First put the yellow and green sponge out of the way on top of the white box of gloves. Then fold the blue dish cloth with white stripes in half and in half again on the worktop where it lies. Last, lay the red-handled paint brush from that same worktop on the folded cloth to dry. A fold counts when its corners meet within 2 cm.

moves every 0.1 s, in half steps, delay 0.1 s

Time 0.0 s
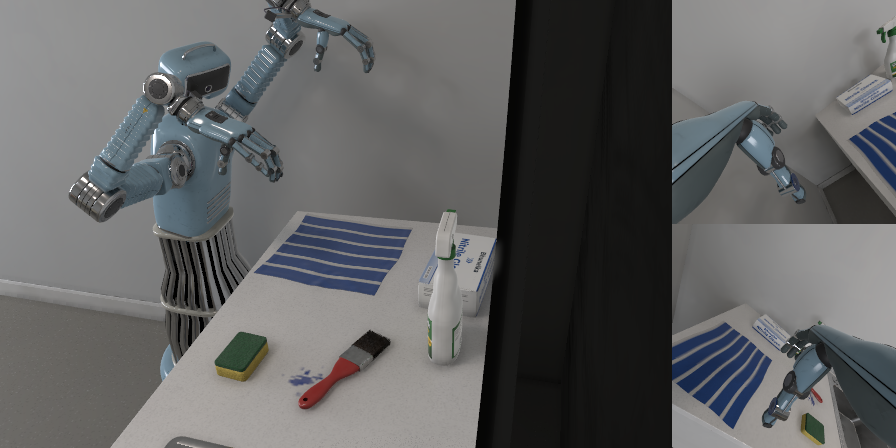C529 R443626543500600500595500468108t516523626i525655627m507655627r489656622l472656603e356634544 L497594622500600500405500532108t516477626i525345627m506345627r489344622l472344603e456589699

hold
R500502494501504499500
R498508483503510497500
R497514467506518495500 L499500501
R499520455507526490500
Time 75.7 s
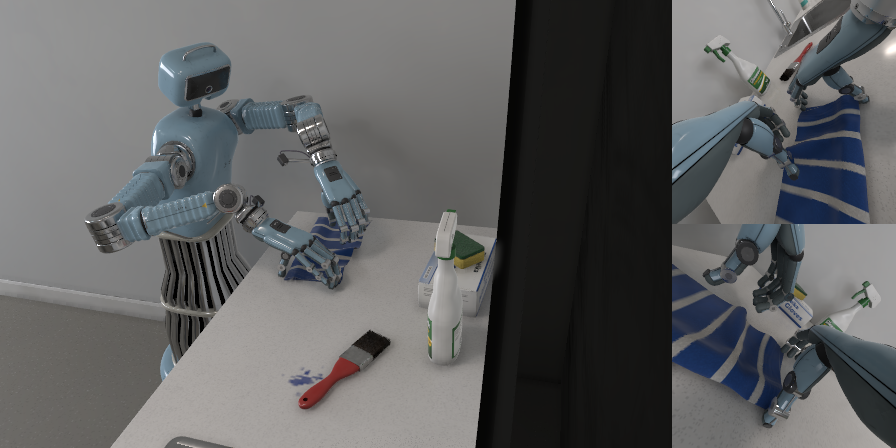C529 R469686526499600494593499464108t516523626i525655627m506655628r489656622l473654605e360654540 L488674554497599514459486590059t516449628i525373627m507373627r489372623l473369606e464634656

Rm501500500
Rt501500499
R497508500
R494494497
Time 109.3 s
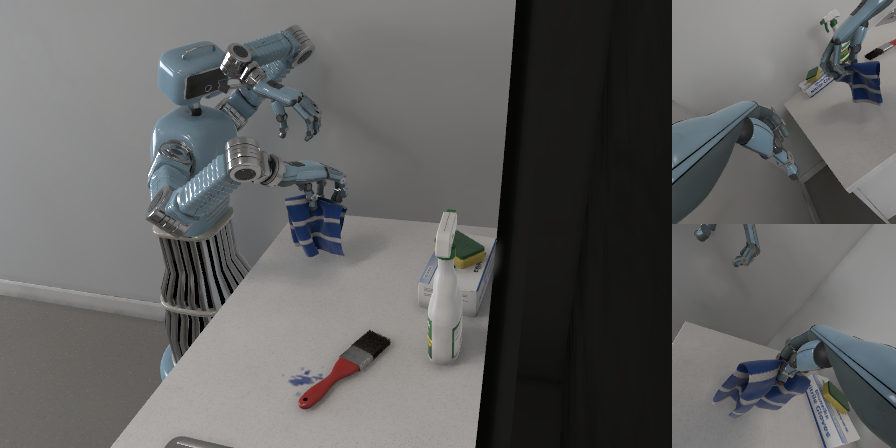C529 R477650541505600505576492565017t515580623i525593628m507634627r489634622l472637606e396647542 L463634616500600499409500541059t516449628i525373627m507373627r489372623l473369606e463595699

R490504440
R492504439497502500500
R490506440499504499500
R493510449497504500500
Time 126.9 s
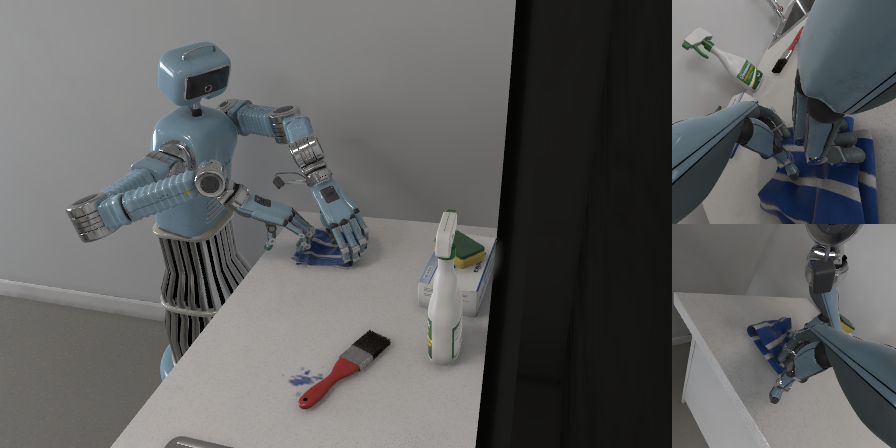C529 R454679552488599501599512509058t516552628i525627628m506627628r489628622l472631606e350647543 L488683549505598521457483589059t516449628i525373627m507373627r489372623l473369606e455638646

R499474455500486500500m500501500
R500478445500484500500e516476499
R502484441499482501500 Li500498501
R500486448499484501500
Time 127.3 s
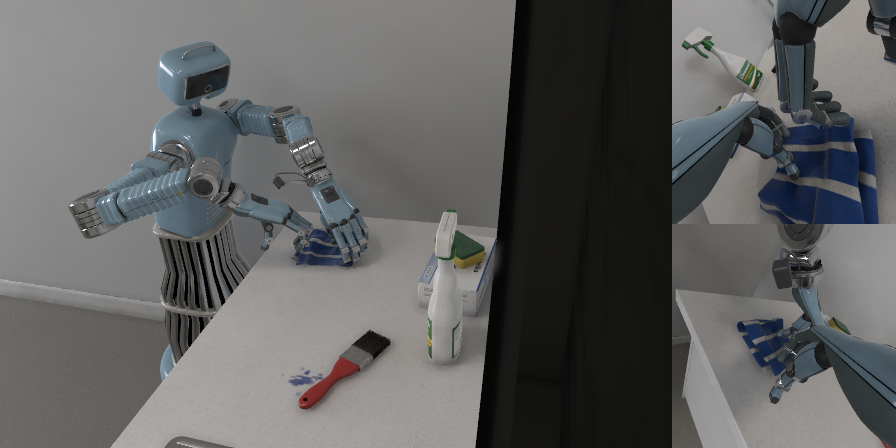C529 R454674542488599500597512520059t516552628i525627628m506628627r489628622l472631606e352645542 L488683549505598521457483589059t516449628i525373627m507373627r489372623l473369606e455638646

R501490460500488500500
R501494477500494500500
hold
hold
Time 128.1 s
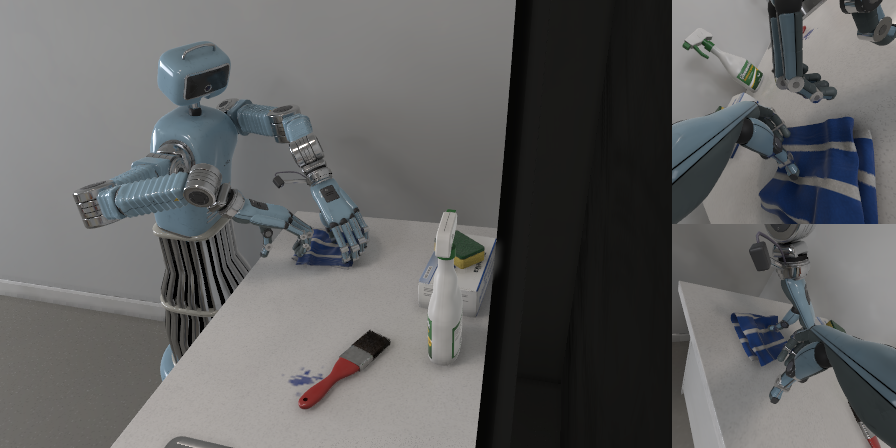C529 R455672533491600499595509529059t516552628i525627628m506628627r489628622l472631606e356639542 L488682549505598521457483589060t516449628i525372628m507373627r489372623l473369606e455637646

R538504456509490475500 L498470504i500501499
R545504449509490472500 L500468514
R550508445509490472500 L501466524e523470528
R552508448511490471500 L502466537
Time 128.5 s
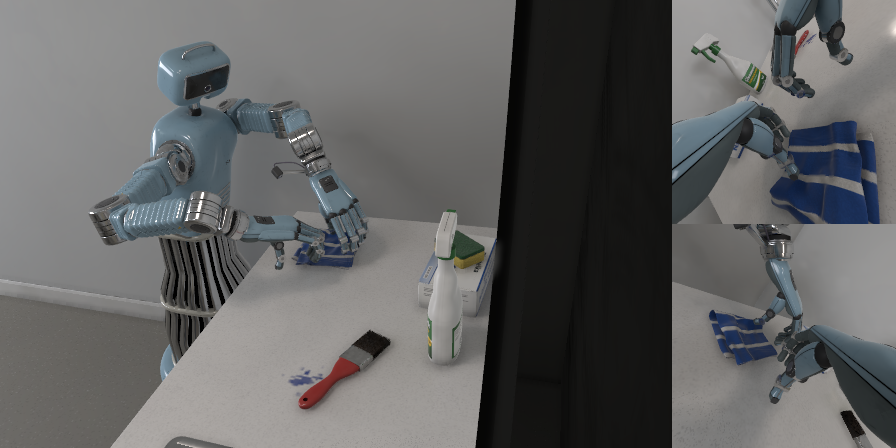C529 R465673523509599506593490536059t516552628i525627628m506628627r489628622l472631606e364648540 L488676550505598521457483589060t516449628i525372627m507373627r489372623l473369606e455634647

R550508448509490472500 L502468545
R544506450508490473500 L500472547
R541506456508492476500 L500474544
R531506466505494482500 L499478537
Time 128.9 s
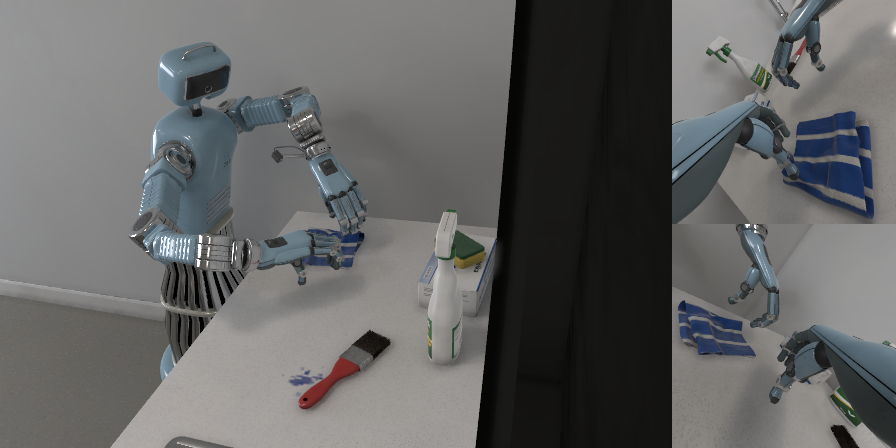C529 R476675513528595516585467542059t516552628i525627628m506628627r489628622l472631606e384660540 L489670559505598521457483589060t516449628i525372627m507373627r489372623l473369606e463628657

R521504475503496489500 L499484528
R510500488500498494500e574446523 L499490520
R504498499e534470512
Re507490504 L497498503
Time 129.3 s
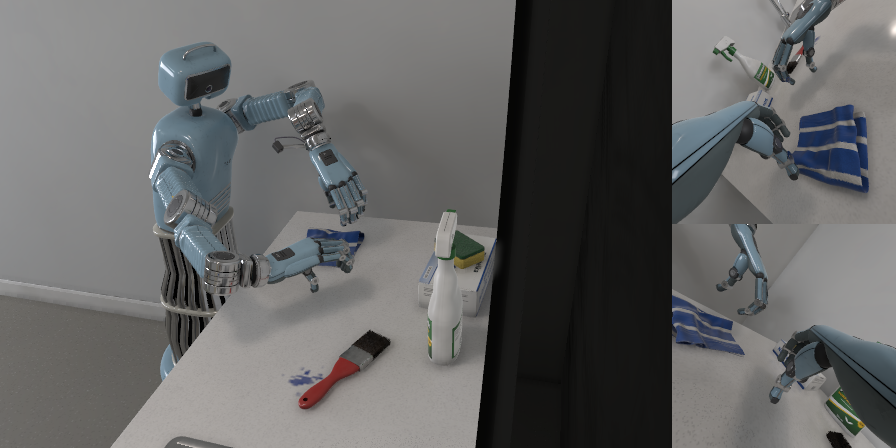C529 R481675509536591519580459543059t516552628i525627628m506628627r489628622l472631606e404652545 L489667565505598521457483588060t516449628i525372627m507373627r489372623l473369606e467626663

hold
hold
hold
hold
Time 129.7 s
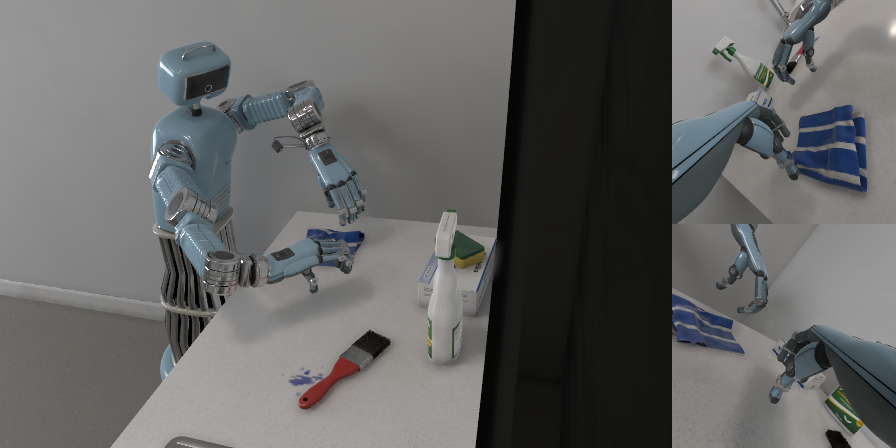C529 R481675508535592519581460543059t516552628i525627628m506628627r489628622l472631606e405651546 L488667565505598521457483589060t516449628i525372627m507373627r489372623l473369606e467626663

R499498501
hold
Re494506497
hold
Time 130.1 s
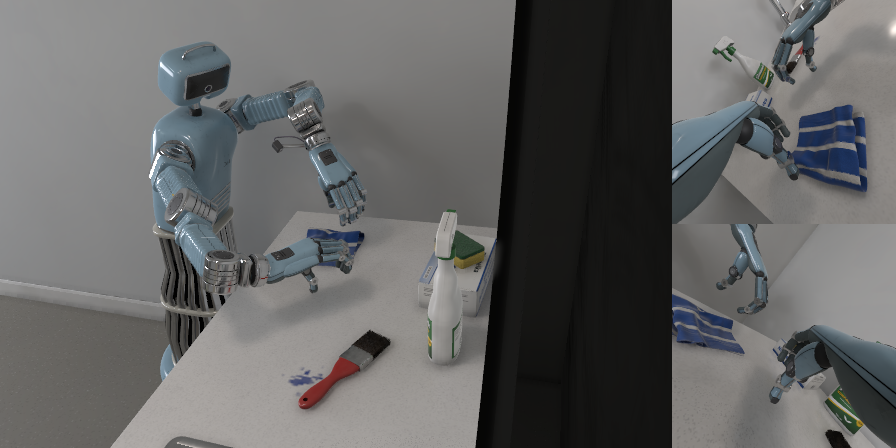C529 R481675508535592519581460543059t516552628i525627628m506628627r489628622l472631606e405651545 L488667565505598521457483589060t516449628i525372627m507373627r489372623l473369606e467626663

hold
R496498501497504503500
R490498512497506506500
R484498521498506507500
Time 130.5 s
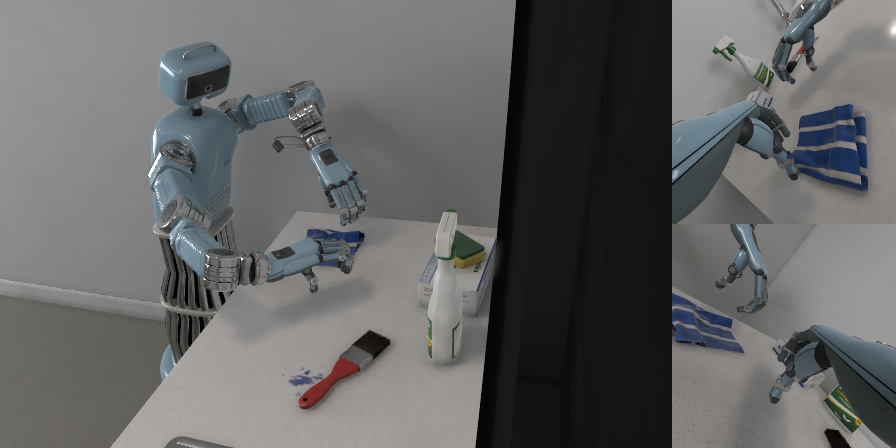C529 R480675509534593517582462542059t516552628i525627628m506628627r489628622l472631606e401654544 L489667565504598521457483588060t516449628i525372627m507373627r489372623l473369606e467626663

R479494530494510511500
R472494540491514517500e387496485
R463494551489516521500e384470491
R460496557488518522500e398452497 L499498501
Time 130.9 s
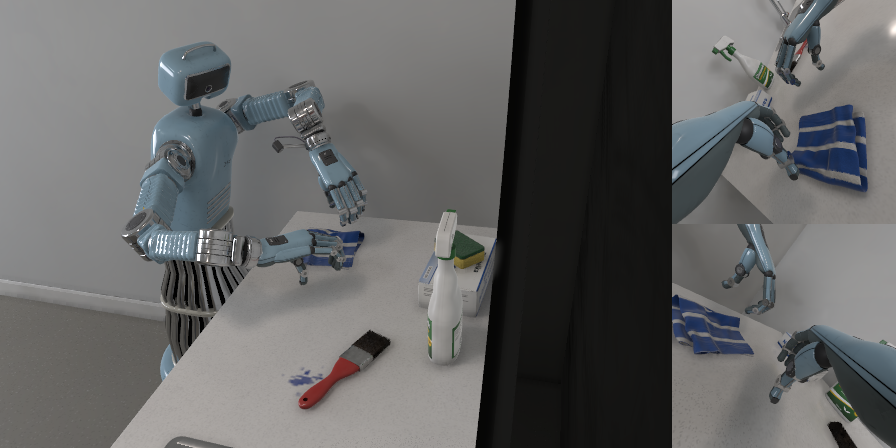C529 R475675515525596509589473536059t516552628i525627628m506628627r489628622l472631606e380660540 L488667565504598521457482588060t516449628i525372627m507373627r489372623l473369606e467626663

R460498557487518524500e409432506
R460496554488520525500e426412515
R462498555488520525500e443424518
R464500558488518525500e460456516
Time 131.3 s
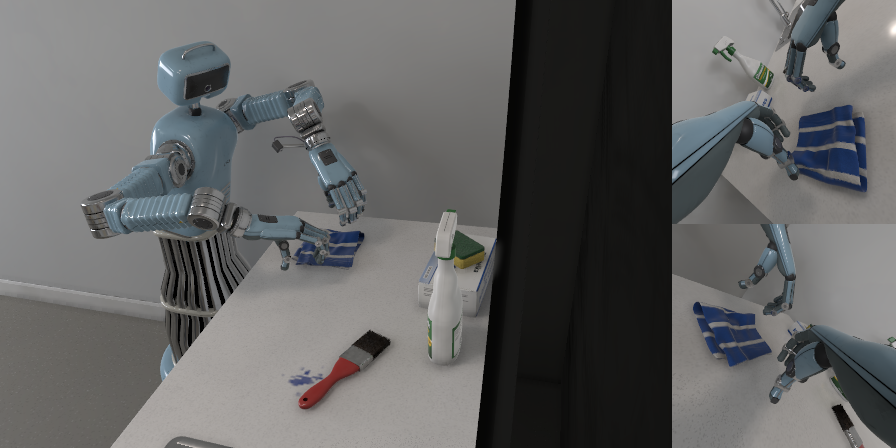C529 R465674526507600497597494524059t516552628i525627628m506628627r489628622l472631606e360645541 L488667565504598522457482588060t516449628i525372627m507373627r489372623l473369606e467625663

R463506554489516524500e473486509
R466516546491514520500e481504504
R475524535494510514500
R484530521
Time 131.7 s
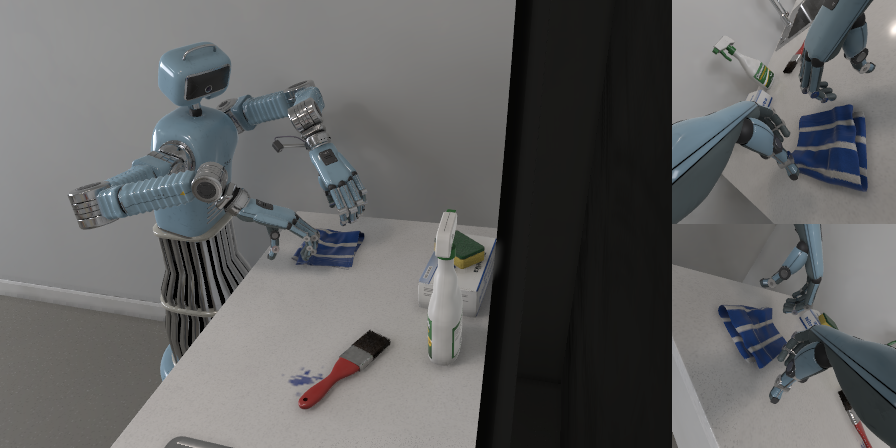C529 R458677537491599489599511512059t516552628i525627628m506628627r489628622l472631606e353640543 L489666565504598521457483588060t516449628i525372627m507373627r489372623l473369606e467626663

R493530510
R496530507500500500500
R494524508
R488512508
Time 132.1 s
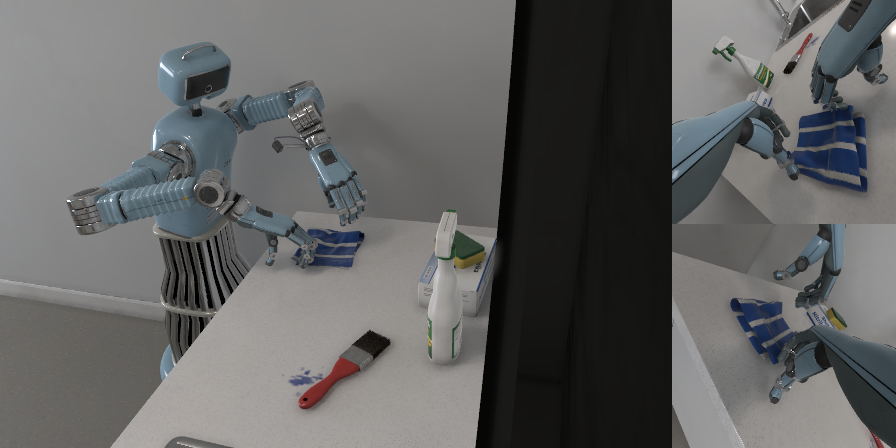C529 R456683539489599488599513510059t516552628i525627628m506628627r489628622l472631606e351643543 L488667565505598521457483589060t516449628i525372627m507373627r489372623l473369606e467626663

R486504508
R486504508
R486502508
R487502510
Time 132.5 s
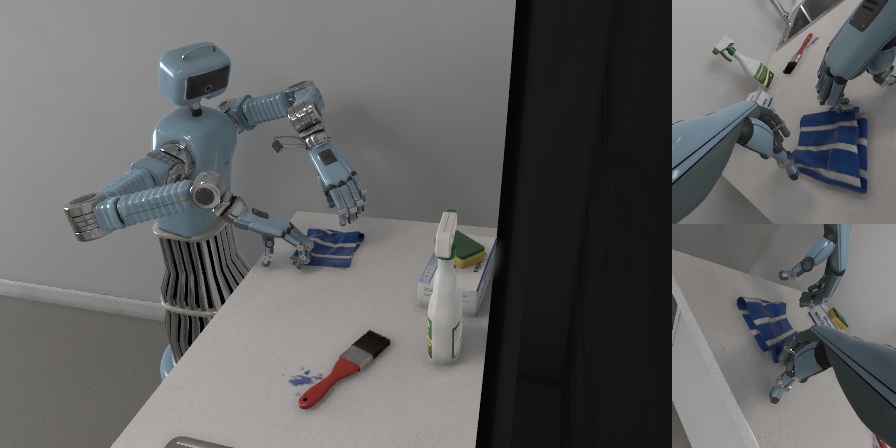C529 R453684541489599488599512510059t516552628i525627627m506628627r489628622l472631606e348647543 L488667565505598521457483589060t516449628i525372627m507373627r489372623l473369606e467626663

R490502507
hold
Ri499500500
hold
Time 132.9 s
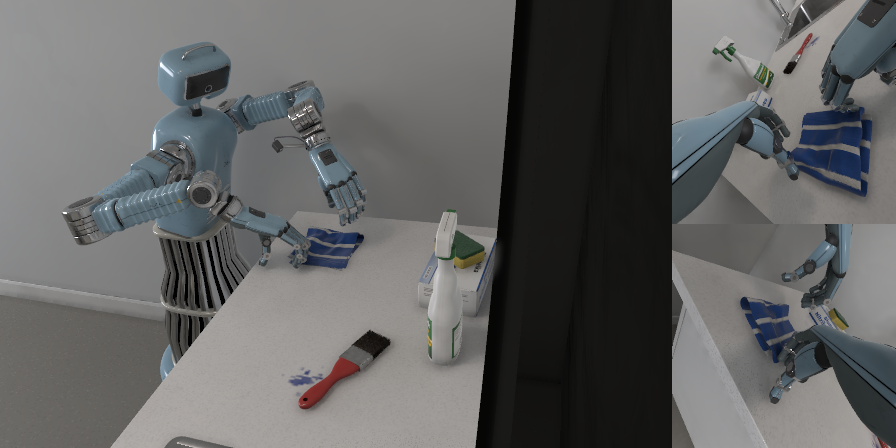C529 R452684542489599488599512510059t516552628i525627627m506628627r489628622l472631606e347649543 L488667565505598521457483589060t516449628i525372627m507373627r489372623l473369606e467626663

hold
R497502500 L494500500494496500500
L490500498486494500500
Ri501500500 L483500499479492498500
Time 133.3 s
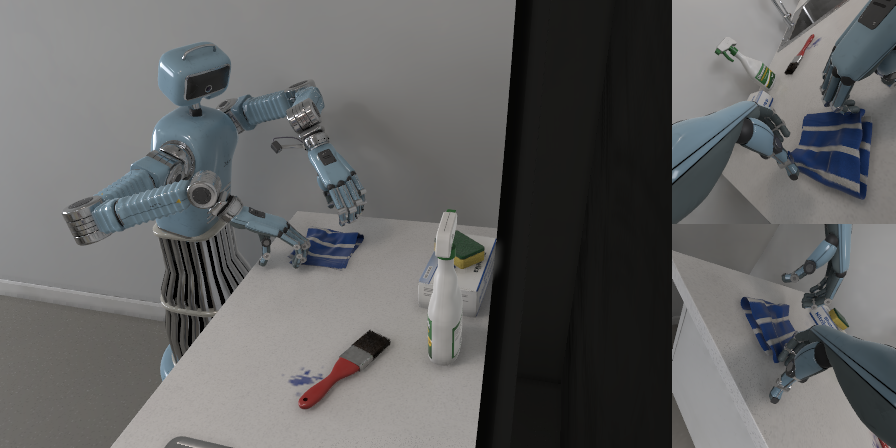C529 R451684542489599488599512511059t516552628i524627627m506628627r489628622l472631606e347649544 L487667564504598518455485588060t516449628i525372627m507373627r489372623l473369606e467626664

L479502498475488499500
L475504496472486499500
L472504496470488501500
L473504498470488501500e514510520
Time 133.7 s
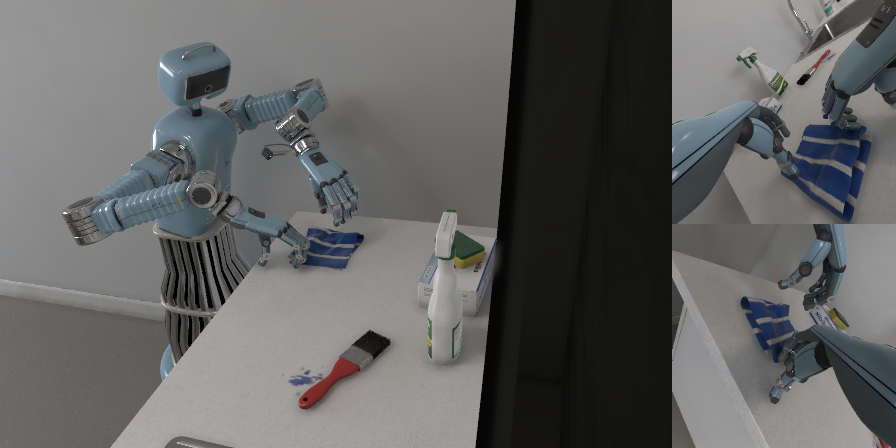C529 R451684542489599488599512511059t516552628i525628627m506628627r489628622l472631606e347650544 L483667563505600499447503585060t516449628i525372627m507373627r489372623l473369606e471627670

L475504496470486501500e510512513
L472506496470486501500e510522507
L472506496470488501500e510530505
L475506496470488501500
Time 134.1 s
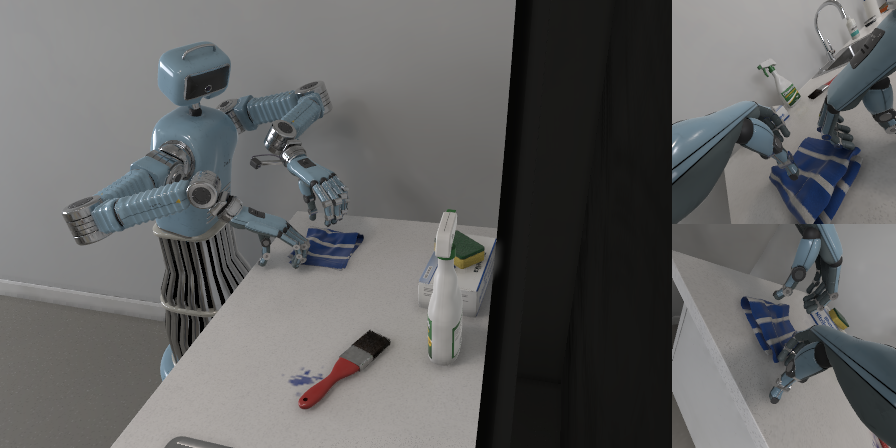C529 R451684542489599488599512511059t516552628i525628627m506628627r489628622l472631606e347649544 L477668561507597477439522576060t516449628i525372627m507373627r489372623l473369606e474630674

Ri500499501 L473504495469486499500
L473506495469486499500
L473506495472488499500
L473510495472488499500
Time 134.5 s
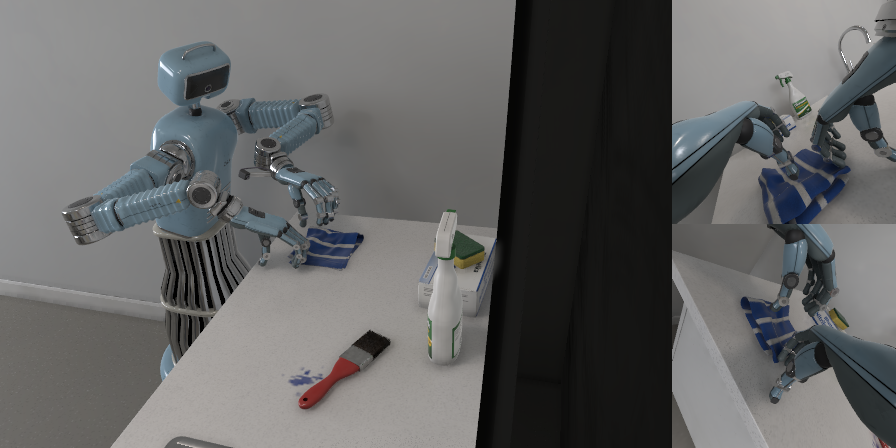C529 R451684542489599488599512511059t516552628i525627627m506628627r489628622l472631606e347649544 L472669559510589456433539563060t516449628i525372627m507373627r489372623l473369606e475639672

L475516494472488499500e489544474
L480530491479490501500
L488540490489494500500
L496542493494498500500
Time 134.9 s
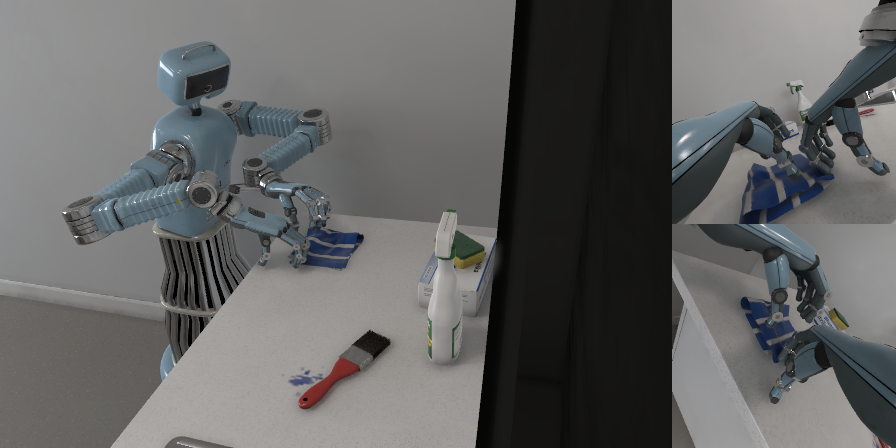C529 R451684542489599488599512511059t516552628i525627628m506628627r489628622l472631606e347649544 L467673557515580442428549549060t516449628i525372627m507373627r489372623l473369606e473649667

L499534496
L500528497e496514493
L499524496e497508494
L500514497
